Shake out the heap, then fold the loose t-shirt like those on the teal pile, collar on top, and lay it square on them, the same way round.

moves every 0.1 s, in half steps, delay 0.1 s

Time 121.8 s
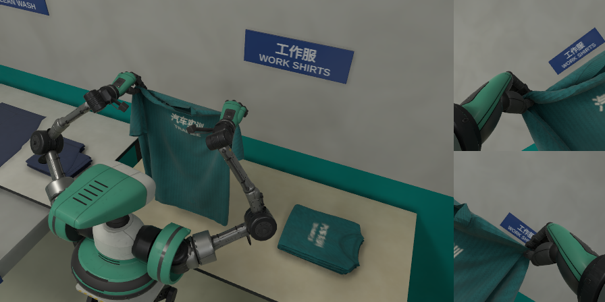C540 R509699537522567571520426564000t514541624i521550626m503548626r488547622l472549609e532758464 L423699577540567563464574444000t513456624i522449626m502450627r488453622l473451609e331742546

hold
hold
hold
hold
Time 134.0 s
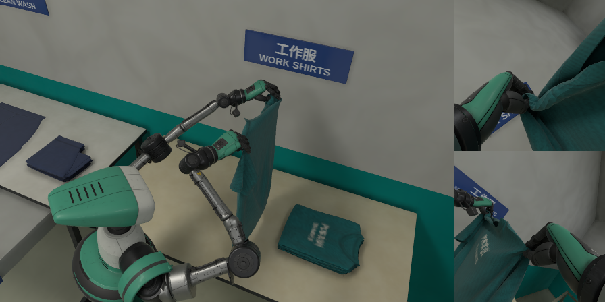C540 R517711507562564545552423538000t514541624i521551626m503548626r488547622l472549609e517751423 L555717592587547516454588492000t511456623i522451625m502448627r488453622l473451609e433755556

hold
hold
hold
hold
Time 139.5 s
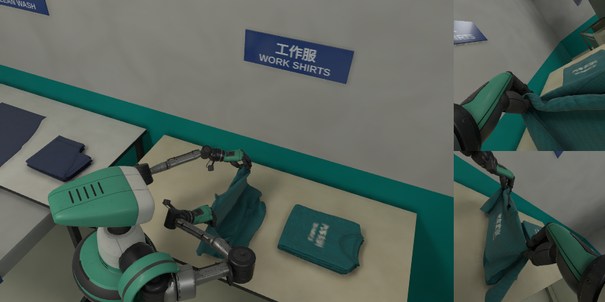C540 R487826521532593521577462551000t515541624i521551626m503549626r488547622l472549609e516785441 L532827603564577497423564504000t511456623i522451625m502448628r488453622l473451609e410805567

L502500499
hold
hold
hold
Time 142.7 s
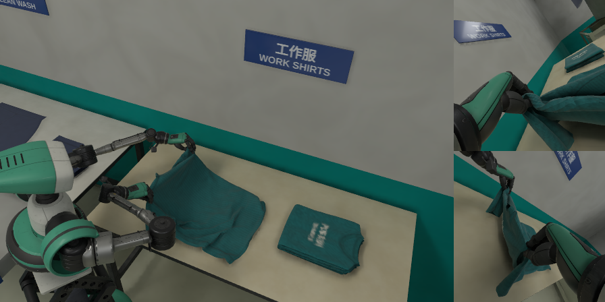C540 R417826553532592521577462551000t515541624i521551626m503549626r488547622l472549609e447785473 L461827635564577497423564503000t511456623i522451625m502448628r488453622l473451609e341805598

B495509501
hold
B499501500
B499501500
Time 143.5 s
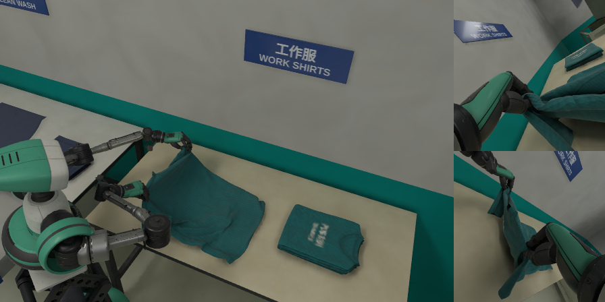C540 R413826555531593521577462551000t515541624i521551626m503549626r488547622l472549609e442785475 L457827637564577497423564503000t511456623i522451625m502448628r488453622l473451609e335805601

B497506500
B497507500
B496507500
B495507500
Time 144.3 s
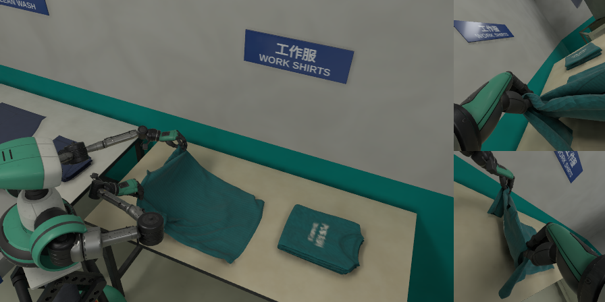C540 R406826558531593521577462551000t515541624i521551626m503549626r488547622l472549609e436785478 L450827640564577497423564503000t511456623i522451625m502448628r488453622l473451609e329805604

B495510500
B494510500
B494509500
B494509500
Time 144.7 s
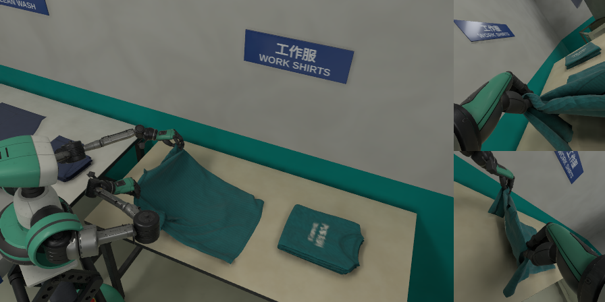C540 R402826560531593521577462551000t515541624i521551626m503549626r488547622l472549609e431785480 L446827643564577497423564503000t511456623i522451625m502448628r488453622l473451609e325805606

B495509500
B495509500
B495509500
B495508500
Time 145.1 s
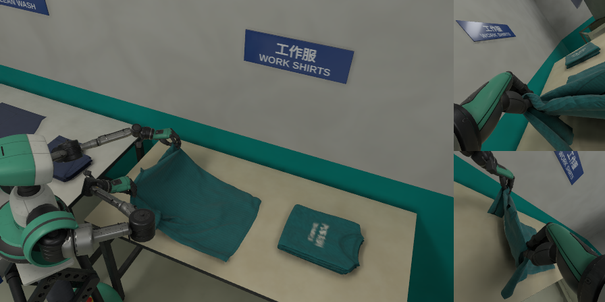C540 R398826562531593521577462551000t515541624i521551626m503549626r488547622l472549609e427785482 L442827644564577497423564503000t511456623i522451625m502448628r488453622l473451609e321805607

B495507501
B496507501
B497507500
B497505500
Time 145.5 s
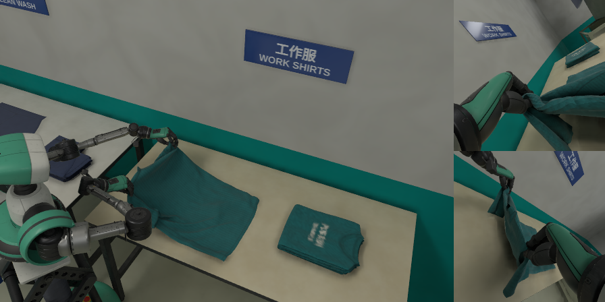C540 R394826564532592521577462551000t515541624i521551626m503549626r488547622l472549609e424785484 L438827646564577497423564503000t511456623i522451625m502448628r488453622l473451609e317805609

B497504500
B498504500
B498504500
hold
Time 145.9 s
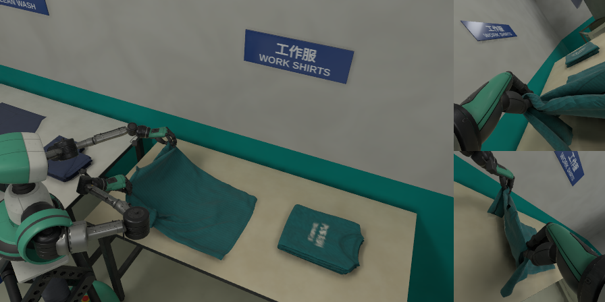C540 R393826565531593521577462551000t515541624i521551626m503549626r488547622l472549609e422785485 L436827647564577497423564503000t511456623i522451625m502448628r488453622l473451609e315805610

hold
hold
B499501500
hold
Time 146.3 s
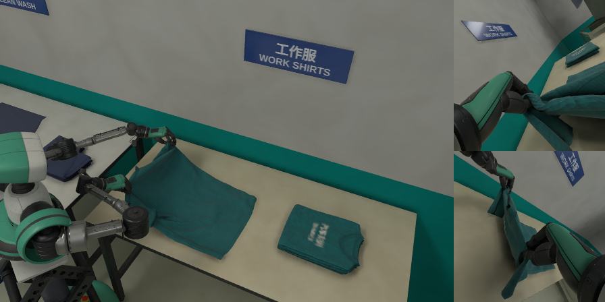C540 R392826565531593521577462551000t515541624i521551626m503549626r488547622l472549609e421785485 L436827647564577497423564503000t511456623i522451625m502448628r488453622l473451609e314805610

hold
B500501500
B499502500
B499502500
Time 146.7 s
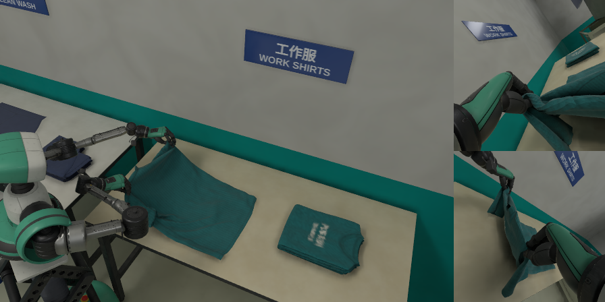C540 R392826565531593521577462551000t515541624i521551626m503549626r488547622l472549609e421785485 L435827647564577497423564503000t511456623i522451625m502448628r488453622l473451609e314805610

B499502500
B498503500
B498503500
B498503500
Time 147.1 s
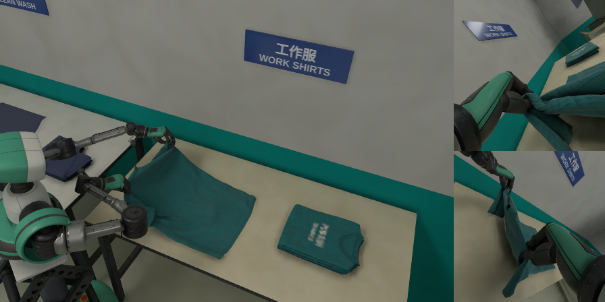C540 R390826566531593521577462551000t515541624i521551626m503549626r488547622l472549609e420785486 L434827648564577497423564503000t511456623i522451625m502448628r488453622l473451609e313805611

B498503500
B498504500
B498504500
B498504500
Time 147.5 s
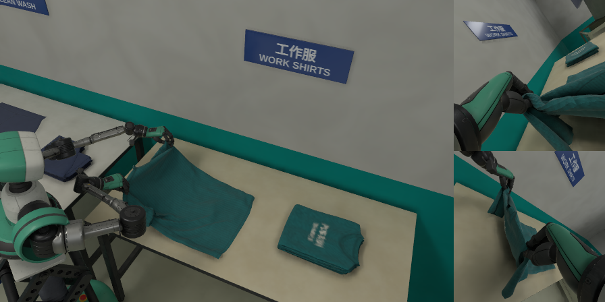C540 R389826566531593521577462551000t515541624i521551626m503549626r488547622l472549609e418785486 L433827648564577497423564503000t511456623i522451625m502448628r488453622l473451609e311805612

B497504500
B497505500
B497505500
B501498500
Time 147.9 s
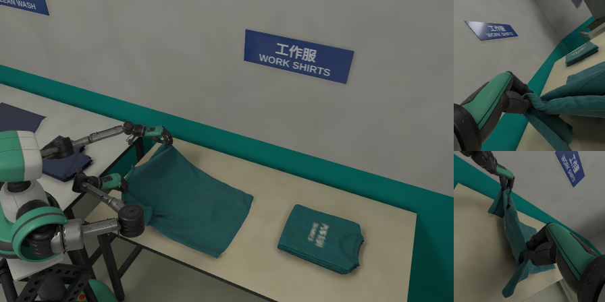C540 R388826567531593521577462551000t515541624i521551626m503549626r488547622l472549609e416785487 L431827649564577497423564503000t511456623i522451625m502448628r488453622l473451609e309805612

B504493500
B505491500
hold
hold
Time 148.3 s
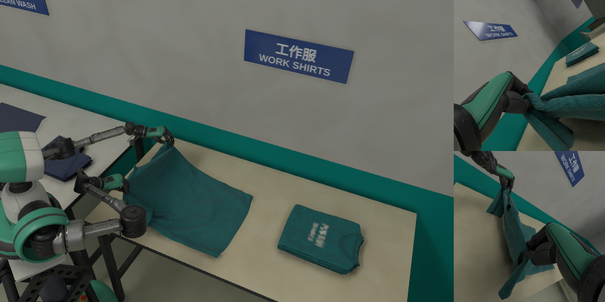C540 R390826566531593521577462551000t515541624i521551626m503549626r488547622l472549609e419785486 L434827648564577497423564503000t511456623i522451625m502448628r488453622l473451609e312805611

hold
hold
hold
hold
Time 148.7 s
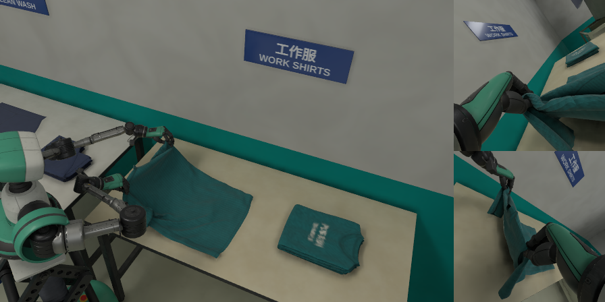C540 R389826566532592521577462552000t515541624i521551626m503549626r488547622l472549609e419785486 L433827648564577497423564503000t511456623i522451625m502448628r488453622l473451609e312805611

hold
hold
hold
hold
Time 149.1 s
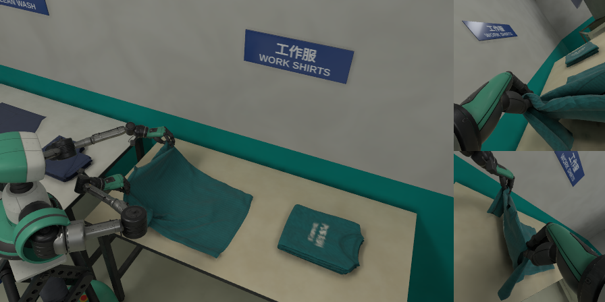C540 R390826566531593521577462551000t515541624i521551626m503549626r488547622l472549609e419785486 L434827648564577497423564503000t511456623i522451625m502448628r488453622l473451609e312805611

hold
hold
hold
hold
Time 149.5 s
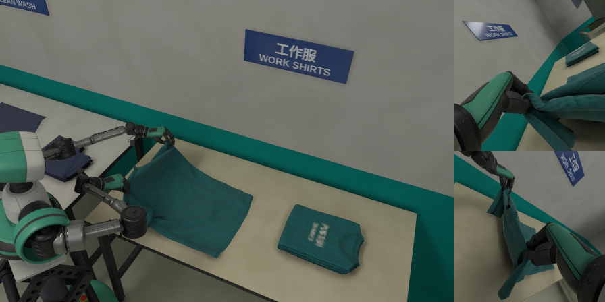C540 R390826566531593521577462551000t515541624i521551626m503549626r488547622l472549609e419785486 L434827648564577497423564503000t511456623i522451625m502448628r488453622l473451609e312805611

hold
hold
hold
hold
hold
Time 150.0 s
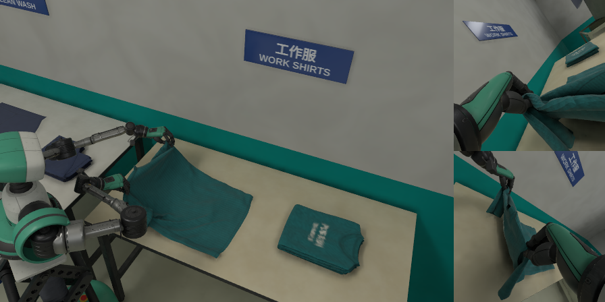C540 R390826566531593521577462551000t515541624i521551626m503549626r488547622l472549609e419785486 L434827648564577497423564503000t511456623i522451625m502448628r488453622l473451609e312805611

hold
hold
hold
hold
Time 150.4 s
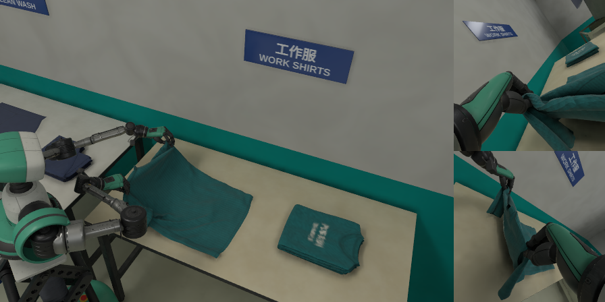C540 R390826566531593521577462551000t515541624i521551626m503549626r488547622l472549609e419785486 L434827648564577497423564503000t511456623i522451625m502448628r488453622l473451609e312805611

hold
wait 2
R501496510499498502500 L498502509510500499500
R502494522497496503500 L499506519522498496500
R504492528497496503500 L498510523528498495500
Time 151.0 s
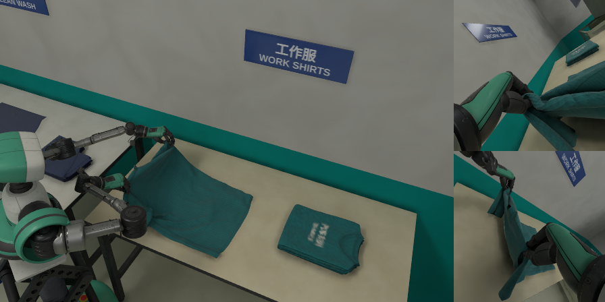C540 R390825567530593521577463552000t515541624i521551626m503549626r488547622l472549609e419785486 L434828649564576501424564506000t511456623i522451625m502448628r488453622l473451609e312805611

R502490529499496504500 L499512525526498495500
R502490529497496505500 L499510525526498495500
R501492527497496503500 L500510523528498495500
R503492526497496503500 L500510523528498495500
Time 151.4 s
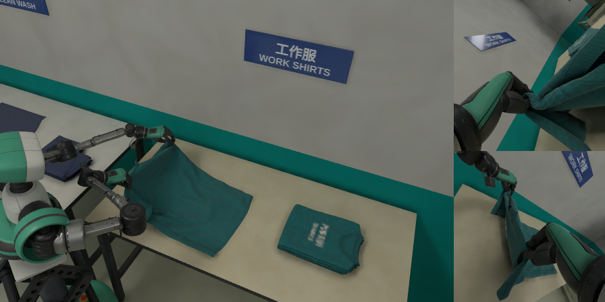C540 R391824573527594519576467555000t514541624i521551626m503549626r488547622l472549609e418785488 L434830655567572517426565517000t511456623i522451625m502448628r488453622l473451609e313808609

R504492528499496504500 L498510523526498495500
R504492528499494504500 L498510523525498493500
R501492527497494503500 L500510523525498493500
R503490526497496503500 L500510523528498495500
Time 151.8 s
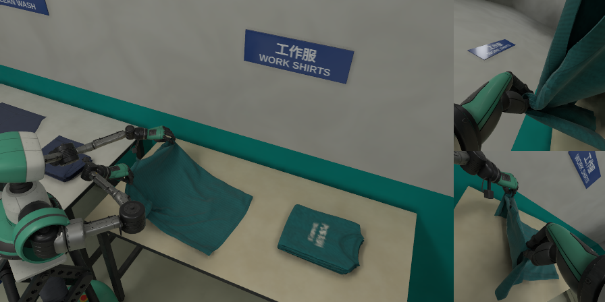C540 R391823579524595518575470559000t514541624i521551626m503549626r488547622l472549609e417784490 L434832660570564530429564529000t511456623i522451625m502448628r488453622l473451609e315810607

R502492529497496505500e494490514 L501510525528498495500
R502492529497496505500 L499510525528498495500
R503492526499496502500 L500508523526498495500
R502494514 L499506513516498498500
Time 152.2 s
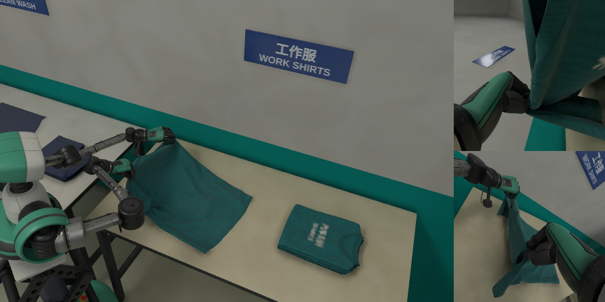C540 R392821585520596516574474561000t514542624i521551626m503549626r488547622l472549609e416782493 L434834666572554543431560540000t511456623i522451625m502448628r488453622l473451609e319812604

R499496504500498500500 L499502504
hold
Rt507540476
R499500498
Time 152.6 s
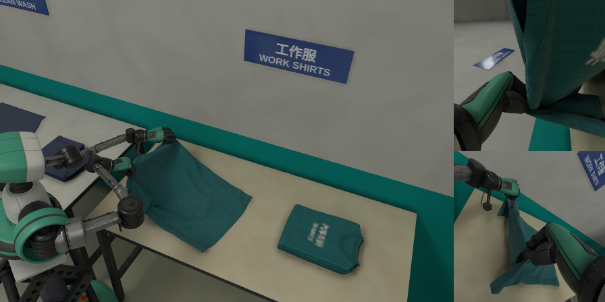C540 R392820587520597517574474562000t514542624i521551626m503549626r488547622l472549609e415782494 L434835667572552546431559542000t511455623i522451625m502448628r488453622l473451609e320812604

hold
hold
hold
hold
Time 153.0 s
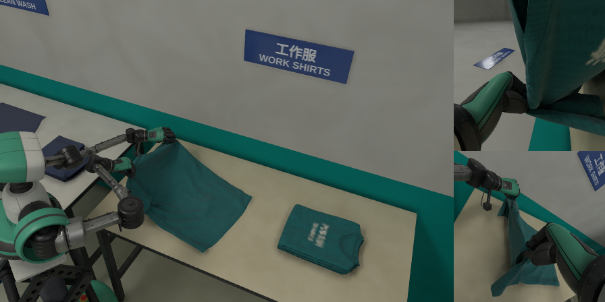C540 R392821586520597517574474562000t514542624i521551626m503549626r488547622l472549609e415782494 L434835667572552546431559542000t511455623i522451625m502448628r488453622l473451609e320812604

hold
hold
hold
hold
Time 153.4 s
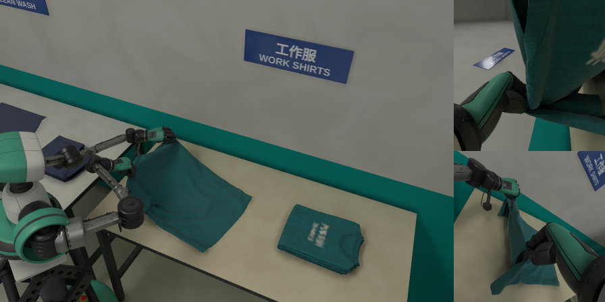C540 R392821586520597517574474562000t514542624i521551626m503549626r488547622l472549609e415782494 L434835667572552546431559542000t511455623i522451625m502448628r488453622l473451609e320812604

hold
hold
hold
R490502501499498502500 L489520499497498503500
R480504503497496503500 L479540498493498506500
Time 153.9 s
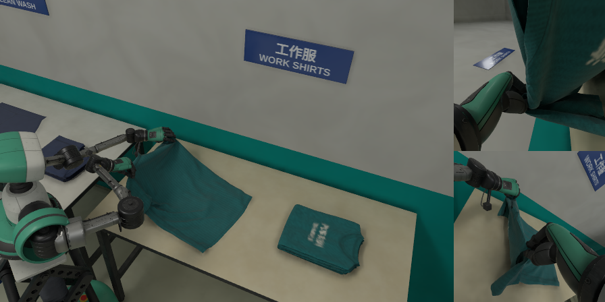C540 R392821586520597517574474562000t514542624i521551626m503549626r488547622l472549609e415782494 L434835667572552546431559542000t511455623i522451625m502448628r488453622l473451609e320812604

R477506506497496503500 L472550497492498508500
R477506506497496503500 L472548497492496508500
R477508506497494505500 L472550495492496510500
R476506504497496505500 L471546493490496509500
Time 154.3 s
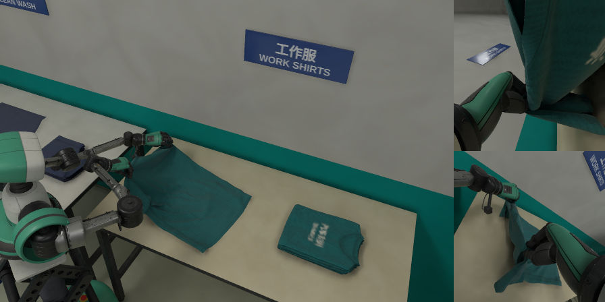C540 R388822588518597515573477565000t514542624i521551626m503549627r488547622l472549609e414783496 L428844667568558544427557537000t511455623i522451625m502448628r488453622l473451609e316816603

R473506493 L467536486488498508500e459512509
R471506483497500503500 L464528481484498509500
R469506477497502503500 L461522478482500509500
R469504477497502503500 L460520476482500509500
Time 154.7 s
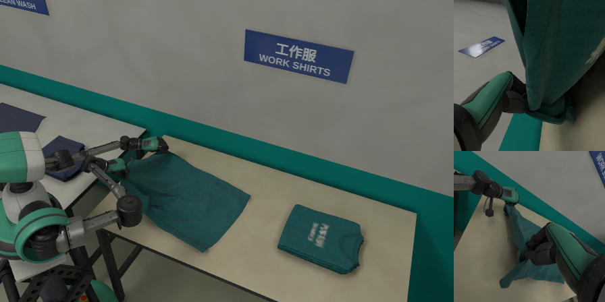C540 R382824587515598513572480566000t514542624i521551626m503549627r488547622l472549609e413784498 L421853664563567540422555531000t511455623i522451625m502448628r488453622l473451609e307818605

R469504477499502502500e496500507 L460522476482500509500
R469506477497504503500e496500507 L460522476482500509500
R469506477 L460522476481500507500
R469504477497502503500 L460520476481500507500
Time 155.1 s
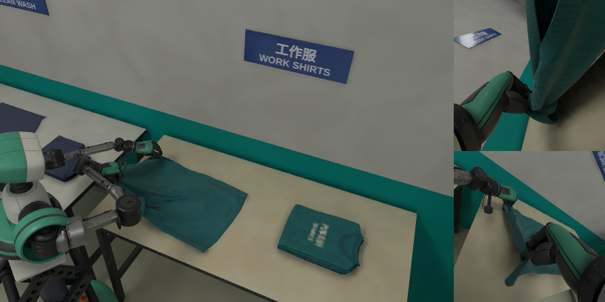C540 R376825582513599511574483565000t514542624i521551626m503549627r488547622l472549609e412785500 L413858659558575530419553523000t511456623i522451625m502448628r488453622l473451609e296819608

R469506477497502503500 L460522476481500507500
R469510479497504503500 L464520481482500509500
R473530487497504503500 L476518496484500509500
R478552496 L489514511486502508500
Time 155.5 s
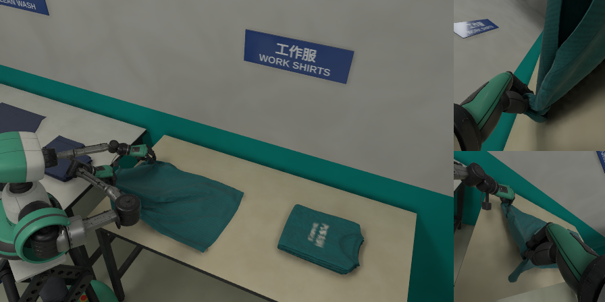C540 R369827577511599509576485564000t514542624i521551626m503549627r488547622l472549609e410787501 L404863653554582520416551516000t511455623i522451625m502448628r488453622l473451609e288818609

R482566501499502502500e488526508 L495512520487502506500
R484568500499502502500e488526508 L496510522487500506500
R484566500499504502500e487530506 L493510521488498508500
R482566501499502502500e483530507 L491508519488498508500
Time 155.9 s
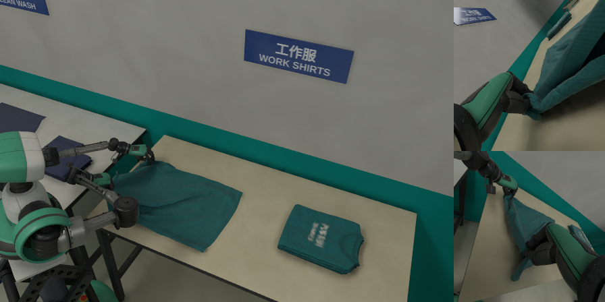C540 R365840577510599508577487562000t514542624i521551626m503549627r488547622l472549609e407793503 L402866656550586511413549512000t511455623i522451625m502447628r488453622l473451609e292817609

R482566503499502502500e481528507 L493506519488500508500
R485568504497502503500e481530507 L492510517488500508500
R485568504499504502500e478540504 L492510517488500508500
R485562506499504502500e476554496 L492508515489500505500
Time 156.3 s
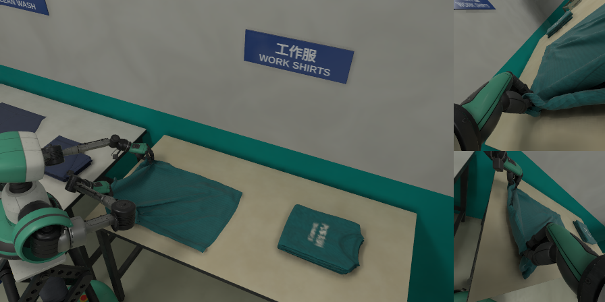C540 R361854578508599506579490561000t514542624i521551626m503549627r488547622l472549609e403799505 L400868660545589503411545507000t511455623i522451625m502447628r488453622l473451609e297815610

R490538503e484540494 L496502509493500504500
hold
R499500498 L500498500
hold
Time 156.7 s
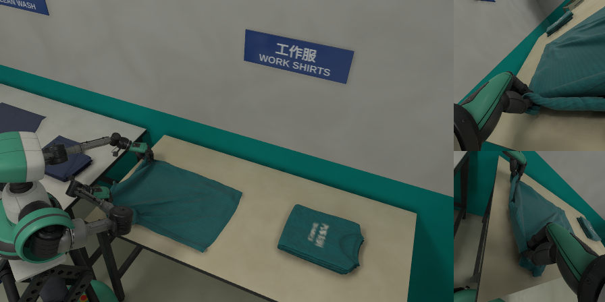C540 R359863578507600505580491560000t514542624i521551626m503549627r488547622l472549609e400807505 L399869662542591498409542505000t511455623i522451625m502447628r488453622l473451609e301813610

hold
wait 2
R498500501 L498500501
hold
hold
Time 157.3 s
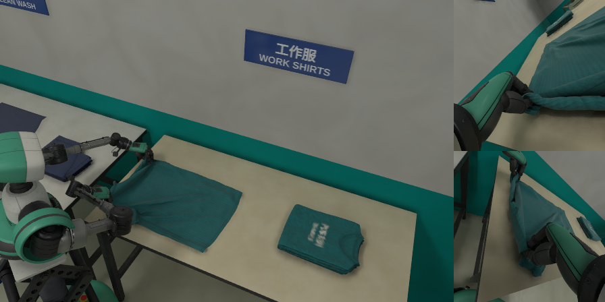C540 R359863578507600505580491560000t514542624i521551626m503549627r488547622l472549609e400807505 L399869662542591498409542505000t511455623i522451625m502447628r488453622l473451609e301813610

R500498500
hold
R497512503502500499500e493516496 L497506503
R488538509503500497500e475544492 L491518507
R481556514505500495500e460564490 L489528511
